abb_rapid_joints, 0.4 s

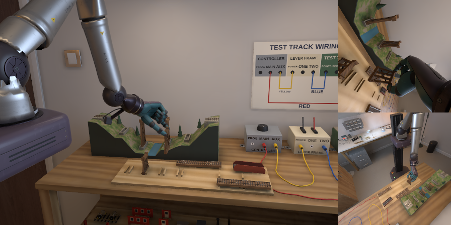R joints 2 52 -3 115 28 -44 -61, 557 -134 163, 18 -68 -71, 97 22 3, 28, tips 15 16 124, 15 74 125, 6 44 65, -10 41 57, -21 40 52. Torso joints 831. Base. Camera -330 -554 506, 88 40 -27, 40 -91 -3
MoveAbsJ [2.0,52.4,-3.2,115.3,28.2,-44.5,-61.2], vmax, fine, tool0;
g_MoveTo 27.9;
Set_thumb [15.0,15.8,124.2];
Set_index [14.6,73.7,125.3];
Set_middle [6.3,43.6,64.9];
Set_ring [-9.7,40.7,57.4];
Set_little [-21.4,39.9,52.3];
Set_torso [831.4];
Set_base [0.0,0.0,0.0];

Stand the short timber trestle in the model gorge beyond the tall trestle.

MoveAbsJ [0.4,55.1,-6.7,96.7,34.7,-31.4,-67.6], vmax, fine, tool0;
g_MoveTo 13.0;
Set_thumb [15.9,28.2,122.4];
Set_index [16.0,61.5,123.2];
Set_middle [6.3,44.6,62.8];
Set_ring [-9.8,40.9,57.2];
Set_little [-21.3,40.6,51.4];
Set_base [-0.2,-0.2,0.0];
